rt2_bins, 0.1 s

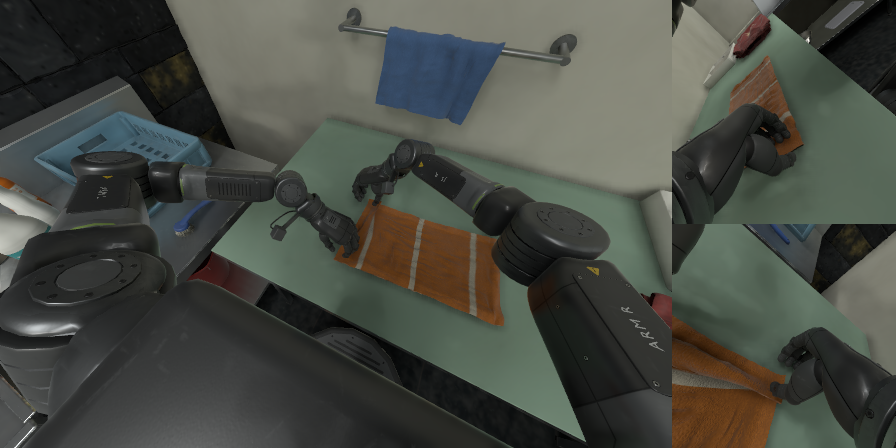R 528 154 25, -1 -5 -100, 9 99 -5, 33, tips 15 19 124, 21 67 125, 4 67 125, -12 68 121, -28 70 109. L 328 156 23, 1 -8 -100, -5 99 -8, 23, tips 15 -28 124, 21 -66 125, 4 -66 125, -13 -67 122, -28 -68 109. Base. Head 26 54. Camera 75 34 576, 49 25 -83, 43 -90 -1

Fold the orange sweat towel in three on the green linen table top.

0 128 128 130 128 128 128 156 128 129 129 128 128 128 128 128 128 128 128 128 128 128 128 128 128 129 129 128 128 176 128 129 128 128 126 128 128 126 128 128 126 128 128 127 128 128 128 128 128 128
